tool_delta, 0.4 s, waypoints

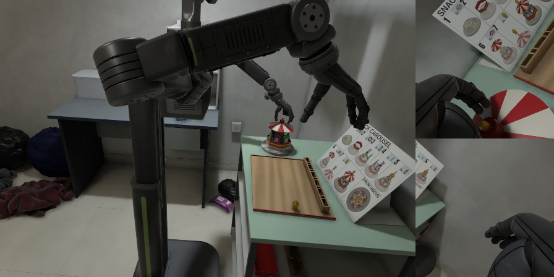R 250 199 493, 0 100 0, 100 0 -4, 81, tips 13 -10 103, 18 89 104, 3 90 105, -11 90 102, -24 88 86. L 423 550 1322, -1 100 -2, -91 0 41, 51, tips 13 -8 105, 20 -71 105, 6 -71 106, -8 -34 55, -18 -33 48. Base. Camera 720, 2 45 89, 100 -5 0

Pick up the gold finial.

R500500500 L516495472500500500501t500500500i500500500m500500500r500500501l500500501 B500500500
